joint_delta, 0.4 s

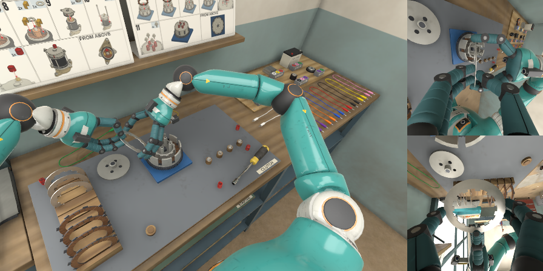R joints 125 64 -79 89 -43 58 44, 562 -3 196, -2 74 -67, -100 -1 2, 103, tips 0 -61 145, 12 59 146, -12 59 146. L joints 126 67 -73 87 -47 67 -42, 562 40 234, 1 -71 -71, 1 -71 71, 0, tips 0 9 145, 12 -6 147, -12 -6 146. Torso joints 345. Base. Camera 130 133 692, 50 -47 -73, -60 -79 9

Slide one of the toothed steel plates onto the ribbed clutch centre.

R500500500500500500500485t500503500i500497500m500498501 L500500500500500500499509t500506500i500493500m500494500
